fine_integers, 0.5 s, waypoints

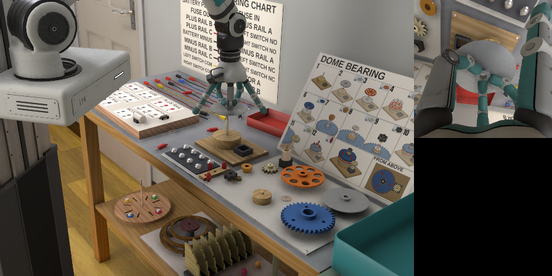R 375 433 128, 1 0 -100, -28 96 0, 18, tips 0 -17 132, 100 -32 140, 10 15 132, -11 13 132, -100 -32 140. Base. Camera 686 -938 682, -24 87 -42, 96 27 0
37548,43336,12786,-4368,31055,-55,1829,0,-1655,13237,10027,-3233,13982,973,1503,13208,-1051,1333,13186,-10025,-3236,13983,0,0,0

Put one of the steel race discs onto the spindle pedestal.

36680,44931,11717,-4390,31077,21,327,0,-57,11830,9279,-3004,14327,273,104,12107,60,237,12185,-9277,-3006,14328,-2,1,0
